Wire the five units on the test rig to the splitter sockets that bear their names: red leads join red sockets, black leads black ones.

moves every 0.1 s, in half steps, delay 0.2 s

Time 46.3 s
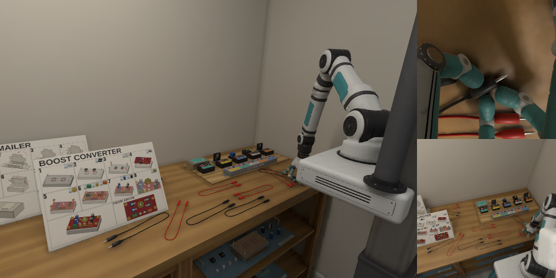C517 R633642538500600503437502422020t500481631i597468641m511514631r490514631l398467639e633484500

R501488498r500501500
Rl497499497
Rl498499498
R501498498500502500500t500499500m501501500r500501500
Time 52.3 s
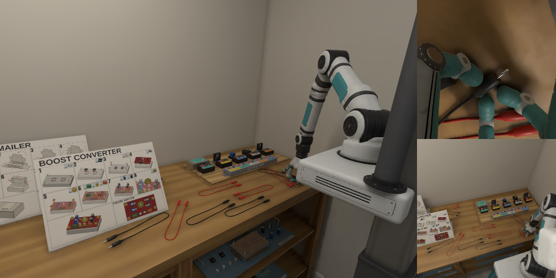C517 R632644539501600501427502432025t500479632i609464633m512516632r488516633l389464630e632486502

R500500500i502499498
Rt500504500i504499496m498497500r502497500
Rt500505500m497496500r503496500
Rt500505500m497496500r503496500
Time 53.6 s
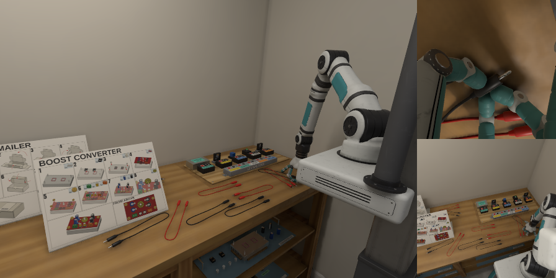C517 R632644539501600501427502432011t500486633i609465633m507510633r492512633l387464629e632486502

Ri496501503m499498498l506502505
Rl506502505
Ri495501503l506502505
hold
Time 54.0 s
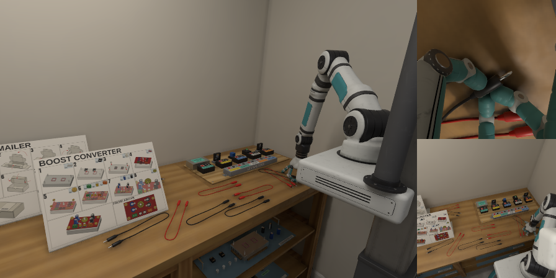C517 R632644540501600501427502432010t500487633i605466636m507510633r492511633l391465632e632486502

R501498496i495501503l506502505
R501494496t500503498i496502503
R501482498r501498498l506502505
R500464500i499501501m499498499l506502505
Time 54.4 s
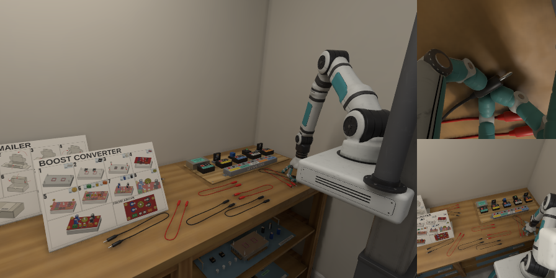C517 R632644539501600502427502432010t500487633i600467639m507510632r492511633l392465633e632486502

R494448515501498498500i501500499l504501502
R485436533501496498500i502499498r501498499l501500500
R475440558503492499500l498499498
R467450581506490499500i502499498l501500500
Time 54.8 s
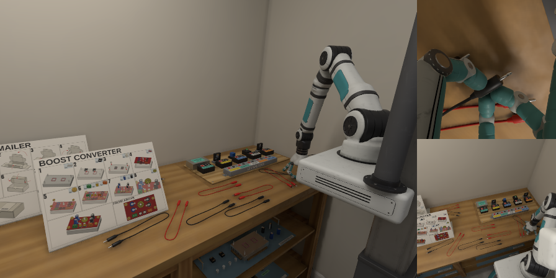C517 R631637540502600502428502431010t500487633i598469641m507510632r492511632l398467638e632481498

R460460594507488497500l501500501
R458466597507486497500i502499499
R458478602507486497500
R458488602507486497500
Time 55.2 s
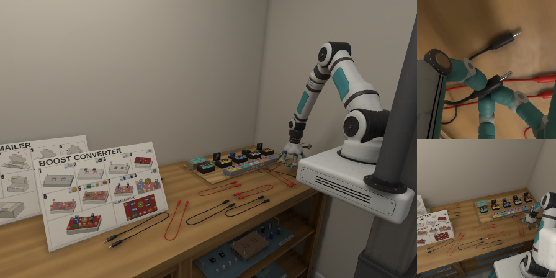C517 R624626557503600505433506426011t500487633i600468639m507510633r492511633l399467638e628480496

R457496599507486497500
R460498594508488498500
R469500574507490497500
R482500548506494499500
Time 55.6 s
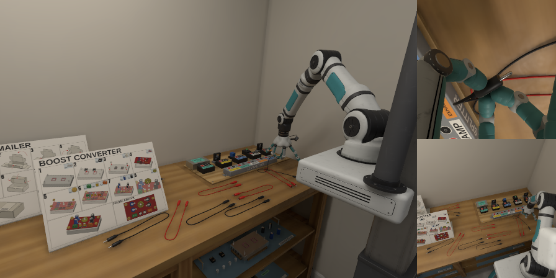C517 R615623579504599510441510420011t500487633i601467638m507510633r492511633l399467639e623488502

R491498523
R496498507
hold
hold
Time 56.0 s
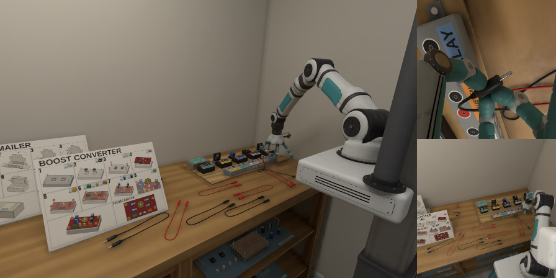C517 R610624591505599513445513418011t500487633i601467638m507510633r492511633l399467639e620495506

R499510502
R496524502
R493532503
R493532503
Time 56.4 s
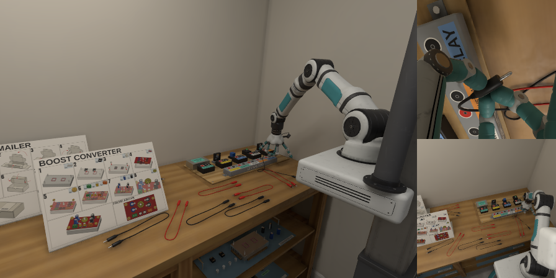C517 R610625591505599513445514418011t500487633i601467638m507510633r492511633l399467639e620496507

R497528501
R499526497
R501522496
R501518496
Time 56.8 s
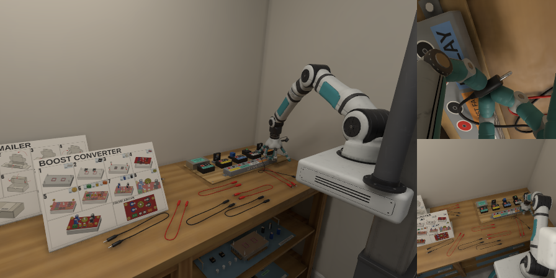C517 R608632592505599513445513418011t500487633i601467638m507510633r492511633l399467639e619501509

R502514497
R502516494
R502520494
R501518496
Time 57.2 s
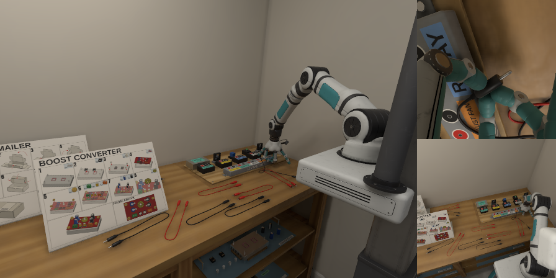C517 R608635592504599513445513418010t500487633i601467638m507510633r493511632l399467639e619503510

R503504495501500498500
R503492495
R502468494500502500500
R494448498500508500500
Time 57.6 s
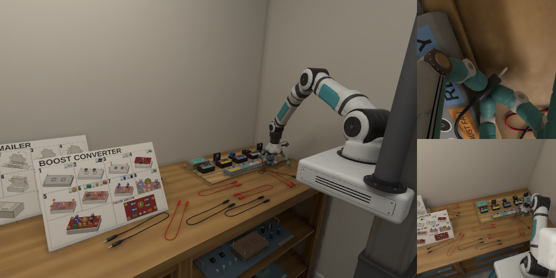C517 R609638591504599514445514418010t500487632i601467638m507511633r493511632l399467639e619504511

R472436517502524501500
R446442536503540502500t500502500m499497498l499500499
R425458558505556503500
R413482564505564503500
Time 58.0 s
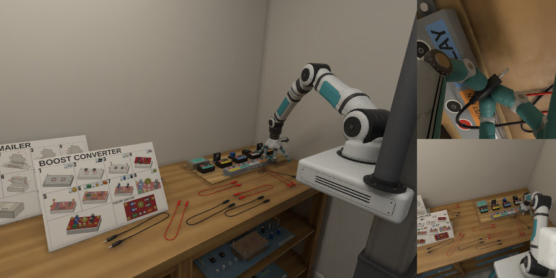C517 R606629592505599514438514422010t500487632i601467638m507511633r493511632l399467639e618499508

R420508557505558503500
R435524546505546503500
R463532526503528502500
R486532510503512502500
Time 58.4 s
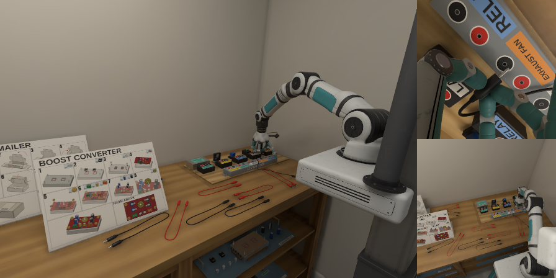C517 R589625604509599514412514455010t500487634i601467638m507511633r493511632l398467638e609511511

R499528502
R502522497t500503497r499498499
R505514489
R507502483
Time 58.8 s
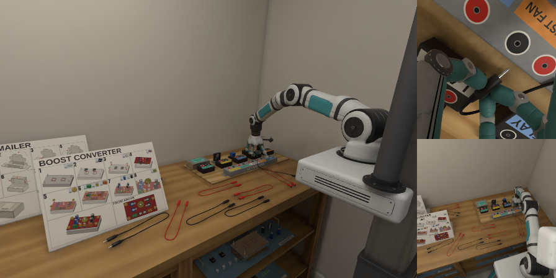C517 R584632608510598514406514468010t500487634i601467638m507511633r493511632l398467638e606522513

R508492481
R507488478
R507488478
R507488483
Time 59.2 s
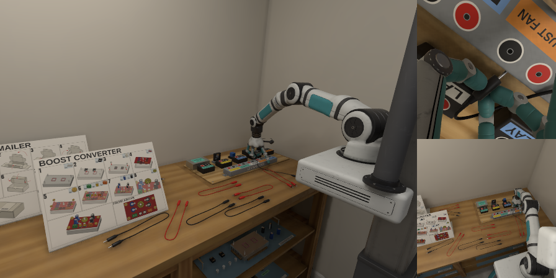C517 R585633606509598515407514467010t500487632i601467638m506512633r492510632l398467638e607520513

R504484491
R504476498
R508472503
R517470507497498501500
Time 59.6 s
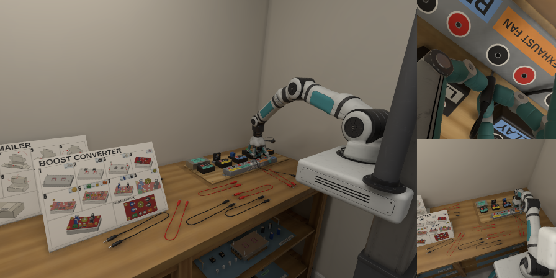C517 R586631603510598515406514467010t500488632i601467638m507511633r492510632l398467638e607514511

R543470522494492505500
R572474537492486509500
R588490545492484509500
R582504543493484510500
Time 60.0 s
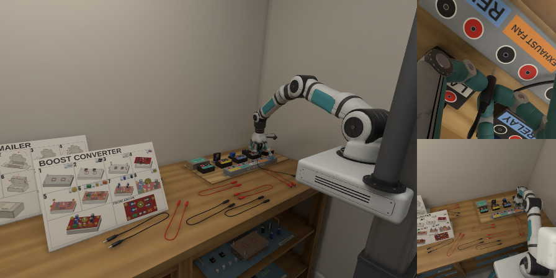C517 R590625605508599513407512465010t500488632i601467638m507511633r492510632l398467638e610513512

R556512528496490507500
R528512512498494503500
R508506503
hold
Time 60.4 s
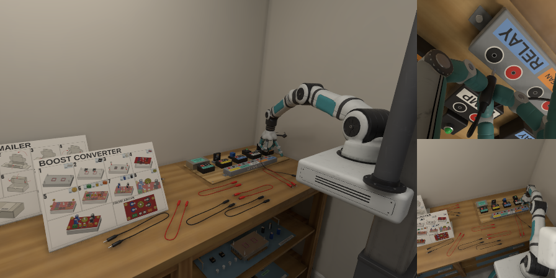C517 R606625614500600508411504455010t500488632i601467638m507511633r492510632l398467638e620522516

hold
hold
R500506493504502493500
R498512489508502488500
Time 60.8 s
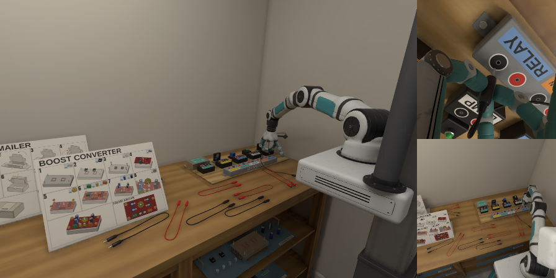C517 R607627615500600507411503454010t500488632i601467638m507511633r492510632l398467638e621524517

R497514491506500492500
R500510493
R503508495501500498500
hold
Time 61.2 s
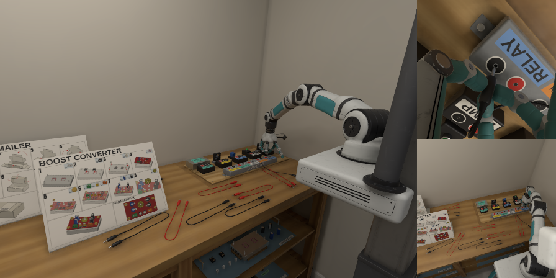C517 R607629614505599511412510454010t500488632i601467638m507511633r492510632l398467638e619522516

R503500495
R504498493
R507498493499500502500
R507498493498500503500
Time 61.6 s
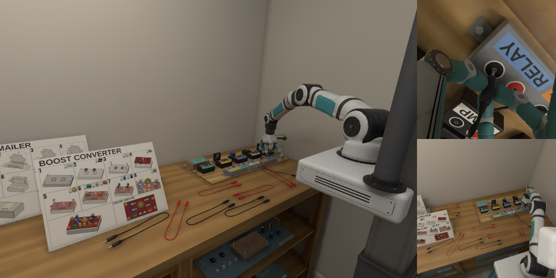C517 R607630613506599511412510454010t500488632i601467638m507511633r492510632l398467638e619522516

R510498492497500505500
R510498492496500507500
R510500492497500508500
hold
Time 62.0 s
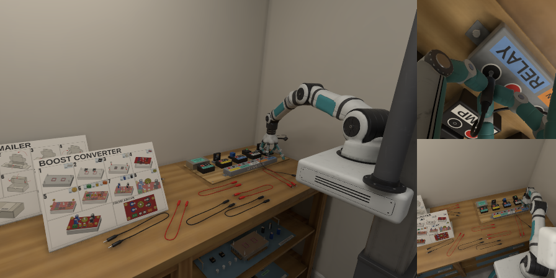C517 R609630612504599510411508454009t500488632i601467638m507511633r492509632l398467638e620521516

R503500495499500502500
hold
hold
hold
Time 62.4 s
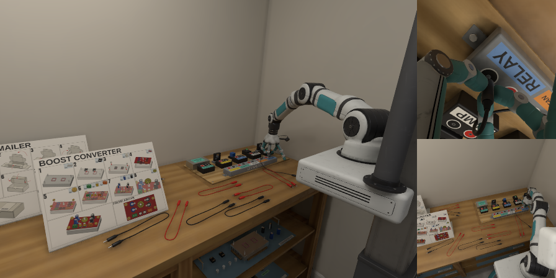C517 R610630611500600508411504454009t500488632i601467638m507511633r492509632l398467638e622520516

R500498500t500504498i501500499m498495497r503498498
R501500503t500508494i499501501m496492493r505494495l502501501
R502502501t500512491i496502503m494489490r507492492l505502503
R503504499i493502504m493489490l507502504
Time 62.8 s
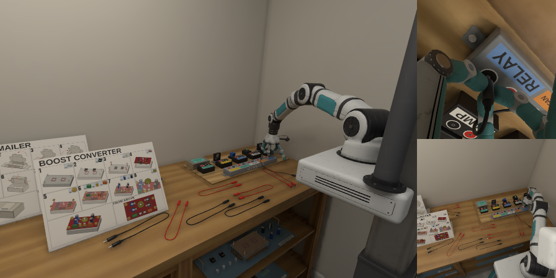C517 R610630611500600508411504454009t500488632i601467638m507511633r492509631l398467638e622521516

R501506498i494502504l506502504
R501508498i495501503l506502503
R501508498i495502503l506502503
R500510500i497501502
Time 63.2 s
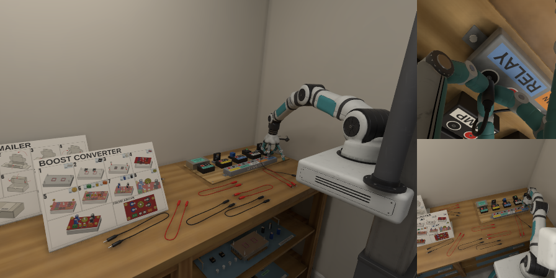C517 R610631612500600508411504454008t500489631i596469642m507512633r493508631l404469641e622522517

hold
R501508498
hold
hold
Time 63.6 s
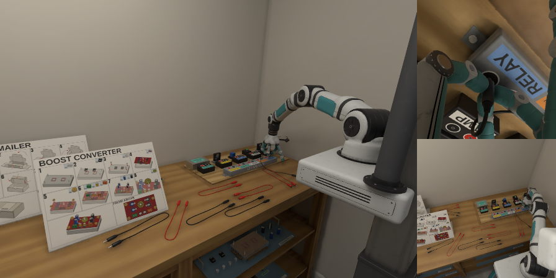C517 R610632612500600508411504454008t500489631i592470644m507512632r493508631l410471644e622523517

R501502498
R501500498i501500499l501500501
Rt500507494i506498496m496492493r504496495l495498498
Rt500499499i514495490m500498498r500502500l487496493
Rt500493501i516495489m504503500r497506502l483495489
Rt500492502i516495488r496507503l486495490
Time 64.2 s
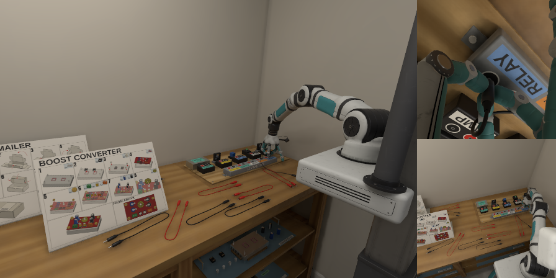C517 R610632612500600508411504454008t500489631i593470644m507512632r493508631l409470644e622523517

R501498498t500492502m505504501r496507502l489496491
Rt500497501m502502501r497505502l492497493
Rr498504501
R499496497t500501500
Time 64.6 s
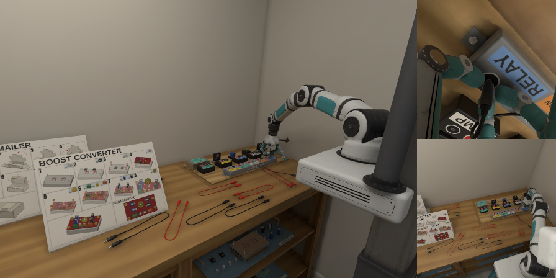C517 R610632612500600508411504454020t500482632i611464631m510514632r490514632l392465633e622523517

R501482496
R502468494r499500500
R501464496r500499500
R501470496r501498500
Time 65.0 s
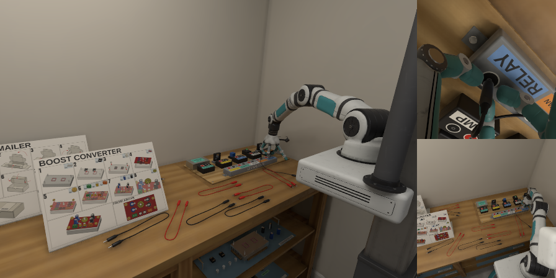C517 R610631612500600508411504454023t500481633i613464629m511515633r488517633l387463629e622521517

R499482497
hold
R501498498r501499499
hold
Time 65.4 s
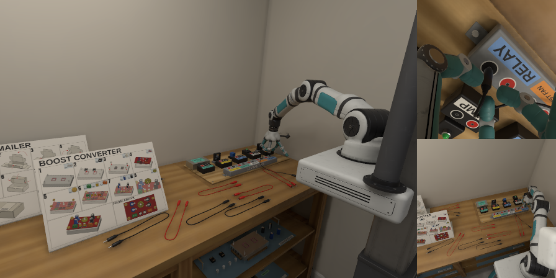C517 R610625611500600508411504454022t500481633i613464629m511515633r489516633l387463629e622517515

hold
hold
hold
R496498499
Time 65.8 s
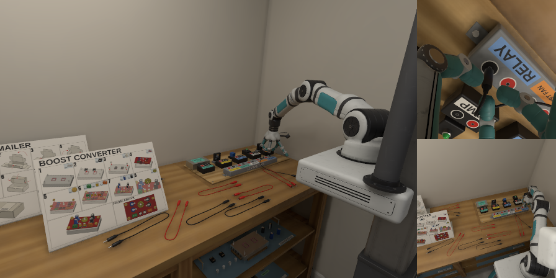C517 R610625611500600508411504454022t500481633i613464629m511515633r489516633l387463629e622517516

R494498501t500502500m499498500r501498500
R494498501t500505500m497496500r502496500
Rt500505500m497496500r502496500
Rt500505500m497496500r503496500
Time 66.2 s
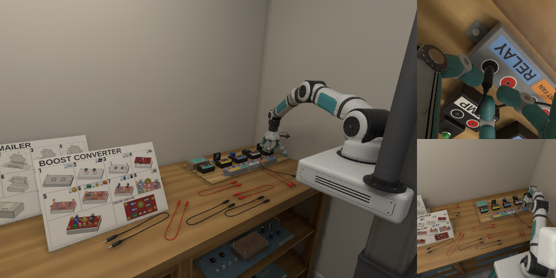C517 R609625612500600508411504454021t500482633i613464629m511515633r490515632l387463629e622518516

Rt500505500m496496499r503496500
Rt500505500m496496499r503496500
Rt500505500m497496500r503496500
Rt500501500m500499500r503496500
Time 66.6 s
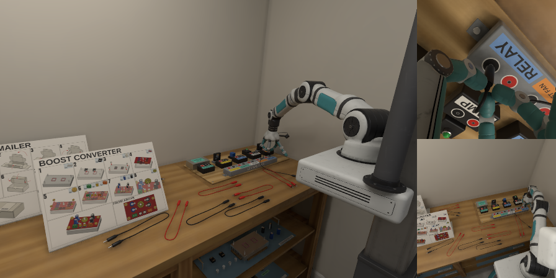C517 R609625612500600508411504454010t500488633i613464629m508510633r493511633l387463629e622518516

Rt500500499r504495500
Rr505494501
Rt500502499m498499499r501499499
Rt500507495i499500501m495495495r504496494l502501502
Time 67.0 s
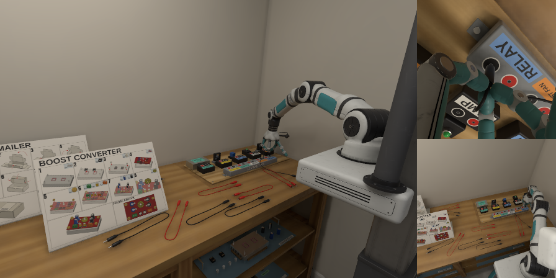C517 R609625612500600508411504454005t500490634i613464629m508509634r494507634l387463629e622518516

Rt500512492i496501504m492492492r506493490l506502505
Rt500511491i493502506m492491491r507492490
R502500497t500512490i493502506m492490491r507492490l506502505
R505502496t500511491i494502505m493491492r506493492l506502505
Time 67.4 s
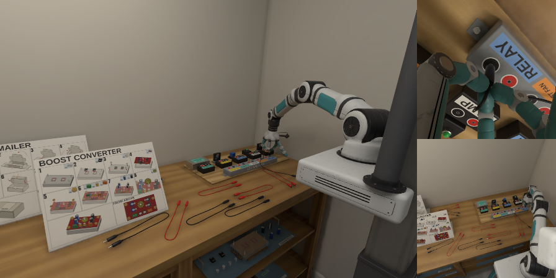C517 R609625612500600508411504454003t500490633i612464630m508509633r495506633l389464631e622518516

R507504493i494502505l506502505
R506510495t500512490i494502505m492490491r507492491l506502504
R503514495t500513489m492489490r508491490l506502504
R502520497t500513489m491489490l506502504
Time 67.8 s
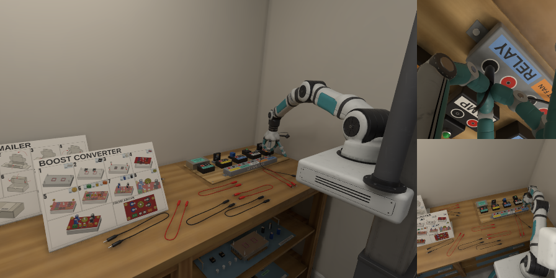C517 R610625611500600508411504454003t500491633i604466637m507509633r495505633l396466637e622518516

R502526497l507502504
R501534496l507502504
R502538494
R504532493m492489491l505502502
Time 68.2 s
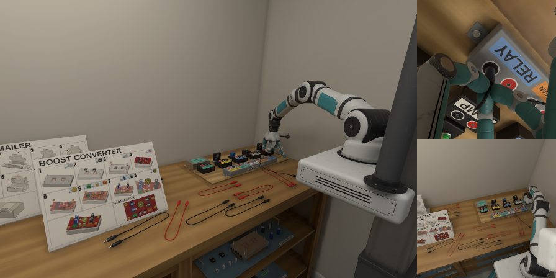C517 R610626612500600509411504454002t500491633i600467640m507509632r494505632l403468641e622519516

hold
hold
R504516493
R503504495
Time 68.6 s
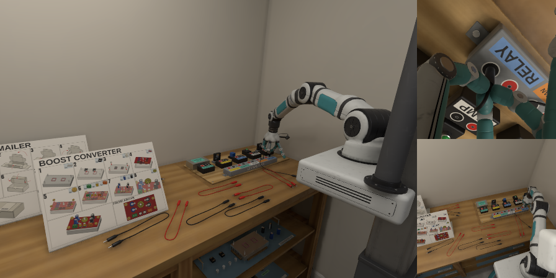C517 R609627612500600509411504454003t500491632i600468640m507509632r494505632l411471645e622520516

R502500494t500507493i503499498m495493494r506495494l494498497
R500498493t500497498i509497493m501501498r499504498l487496493
R500494493t500489500m505506500r495510500l482494489
R502486494t500498501i506498495m500500501r499504501
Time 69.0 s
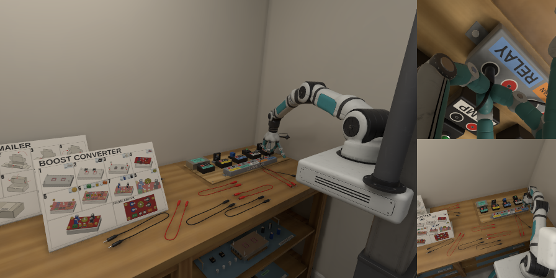C517 R609627612500600508411504454003t500491632i601467639m506509632r494505632l408470643e622519516

R501480496t500497502i504499496m502502502r498505502l489496491
R499478497t500497501i504499496m502503501r498504501l492497493
R499468497t500492500i505498495m505507500r495507500
R501454498t500489500m506509500r494509500
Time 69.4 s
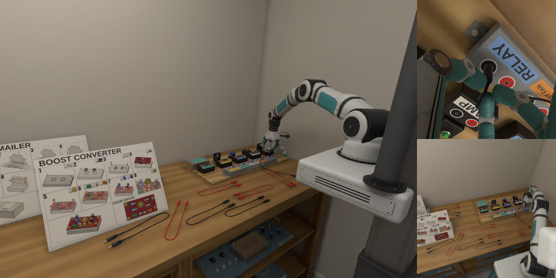C517 R610624611500600508411504454012t500486633i608465633m508511633r492511632l391465633e622517515

R501448498t500489500i502499498m507510500r493509500
R499452497t500489501m507510501r493510501
R499462497t500492501
R499474497r496505501
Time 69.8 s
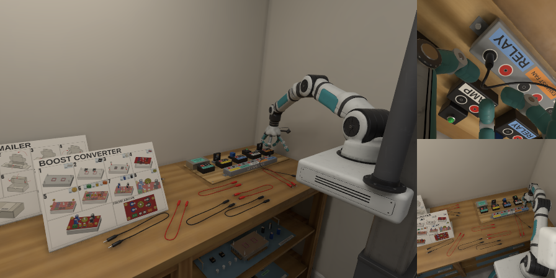C517 R610615611500600508411504454036t500474633i613463629m515521632r485521632l387463629e622511514

Rr498502501
hold
hold
R505498479t500504499m498497499r502497499
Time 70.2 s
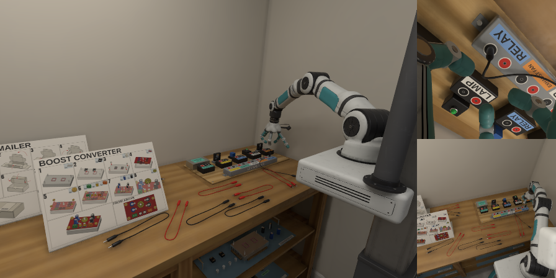C517 R609611611500600508411504454049t500468634i613463629m519526633r481526634l387463629e622508513

R508500457500498500500t500507499m496495499r504494499
R511498427498498499500t500510499m494492499r506492499
R514502401497498501500t500508500m497496500r504495500
R518504384497496501500t500505500m497496500r503496500
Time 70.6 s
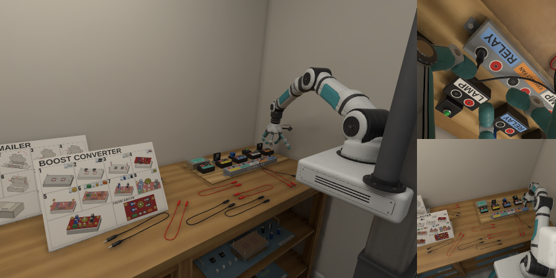C517 R610612605500600508412504453041t500472633i613463629m517523633r483523633l387463629e623504511

R521506376496496499500t500502499m499499499r501499499
R519516375t500506496i497501503m497495497r503496497l503501503
R518526377496498499500t500501500i501500500m499498500r502498500l500501500
R519538380496496499500t500502499i499501501m498497499r502497499l502501502
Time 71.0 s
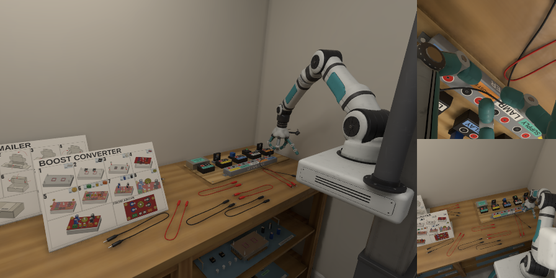C517 R614613581500600506413503451029t500479632i613463629m514519632r486519633l387463629e624486501

R519546383496496499500t500498502i501500499m501501501r500501501l499500499
R518550384497498498500t500498501i501500499m500500501r500500501
R517550386497498498500i502499498
R515548389496498499500
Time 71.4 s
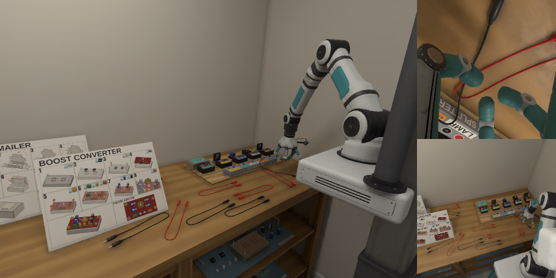C517 R618622556501600504414502449025t500481632i610464632m512517632r488517632l388464630e626477494

R516546398496496499500i503499497
R514538422
R509528451
R504514476
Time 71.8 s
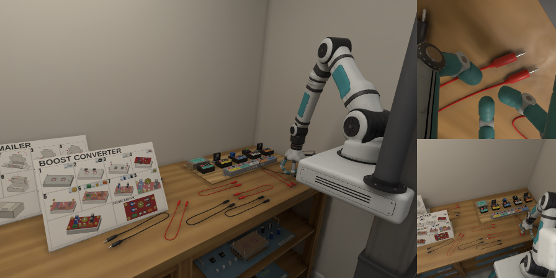C517 R622632533501600502415502447026t500479633i611464631m512517633r488517633l387464629e626476492

hold
hold
R501516498500496500500
R501534498500494500500
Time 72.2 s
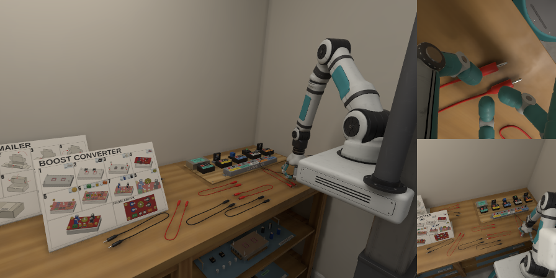C517 R622635529502600501415502447026t500479633i611464631m512517633r488517633l387464629e626477493

R500538500500494500500
R500532500500496500500
R499522497
R502512497
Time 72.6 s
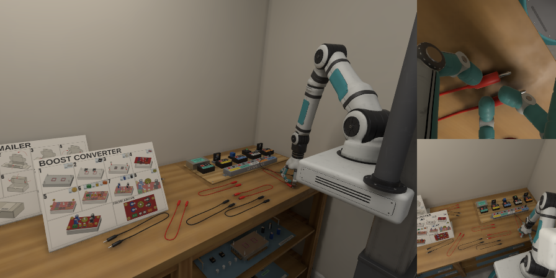C517 R622642529502600501417502444026t500479633i611464631m512517633r488517633l387464629e625481497

R502506497
Rr499503501
hold
Rt500502500i502499498m499499500r501500501
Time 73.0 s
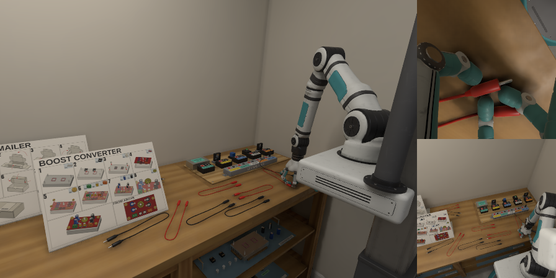C517 R622644529501600501417502444025t500479633i611464631m512516633r488515632l387464629e625484499

Rt500505500m497496500r503497500
hold
Rt500505500i501500499m497496500r503496500
Rt500505500m497496500r503496500
